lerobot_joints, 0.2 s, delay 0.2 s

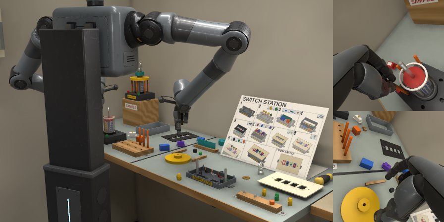R joints 21 88 -87 132 -22 -36 94, 340 -209 141, 0 0 -100, 93 37 0, 46, tips 16 4 123, 27 88 125, 6 44 75, -13 40 66. L joints -1 50 -42 118 -5 -83 98, 455 284 144, 4 1 -100, -72 -69 -3, 0, tips 16 -38 123, 24 -53 124, 6 -51 124, -13 -41 61. Torso joints 894. Base. Camera -1151 -834 581, 89 41 -21, 42 -91 -1
{"right_j1.pos": 20.8, "right_j2.pos": 87.6, "right_j3.pos": -86.6, "right_j4.pos": 132.0, "right_j5.pos": -21.9, "right_j6.pos": -35.8, "right_j7.pos": 93.5, "right_grip.pos": 48, "right_thumb_x.pos": 16.3, "right_thumb_y.pos": 3.5, "right_thumb_z.pos": 123.3, "right_index_x.pos": 27.3, "right_index_y.pos": 88.3, "right_index_z.pos": 125.1, "right_middle_x.pos": 5.6, "right_middle_y.pos": 43.6, "right_middle_z.pos": 74.8, "right_ring_x.pos": -13.1, "right_ring_y.pos": 40.2, "right_ring_z.pos": 66.3, "left_j1.pos": -1.5, "left_j2.pos": 49.5, "left_j3.pos": -41.6, "left_j4.pos": 117.9, "left_j5.pos": -5.1, "left_j6.pos": -83.0, "left_j7.pos": 97.9, "left_grip.pos": 0, "left_thumb_x.pos": 16.5, "left_thumb_y.pos": -37.9, "left_thumb_z.pos": 123.3, "left_index_x.pos": 24.0, "left_index_y.pos": -53.2, "left_index_z.pos": 124.5, "left_middle_x.pos": 5.6, "left_middle_y.pos": -50.9, "left_middle_z.pos": 124.3, "left_ring_x.pos": -13.3, "left_ring_y.pos": -41.3, "left_ring_z.pos": 60.9, "t1.pos": 894.3, "forward.pos": 0.0, "left.pos": 0.0, "turn_left.pos": 0.0}

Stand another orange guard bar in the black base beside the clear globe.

{"right_j1.pos": 20.8, "right_j2.pos": 87.6, "right_j3.pos": -86.5, "right_j4.pos": 132.0, "right_j5.pos": -22.0, "right_j6.pos": -35.8, "right_j7.pos": 93.6, "right_grip.pos": 48, "right_thumb_x.pos": 16.4, "right_thumb_y.pos": 3.6, "right_thumb_z.pos": 123.4, "right_index_x.pos": 26.8, "right_index_y.pos": 88.0, "right_index_z.pos": 125.1, "right_middle_x.pos": 5.6, "right_middle_y.pos": 43.8, "right_middle_z.pos": 74.5, "right_ring_x.pos": -13.2, "right_ring_y.pos": 40.2, "right_ring_z.pos": 66.4, "left_j1.pos": -1.5, "left_j2.pos": 49.1, "left_j3.pos": -42.0, "left_j4.pos": 116.7, "left_j5.pos": -5.7, "left_j6.pos": -82.0, "left_j7.pos": 98.3, "left_grip.pos": 0, "left_thumb_x.pos": 17.6, "left_thumb_y.pos": -42.8, "left_thumb_z.pos": 121.8, "left_index_x.pos": 24.2, "left_index_y.pos": -50.5, "left_index_z.pos": 123.5, "left_middle_x.pos": 5.6, "left_middle_y.pos": -48.5, "left_middle_z.pos": 122.9, "left_ring_x.pos": -13.3, "left_ring_y.pos": -41.3, "left_ring_z.pos": 60.8, "t1.pos": 894.3, "forward.pos": 0.0, "left.pos": 0.0, "turn_left.pos": 0.0}
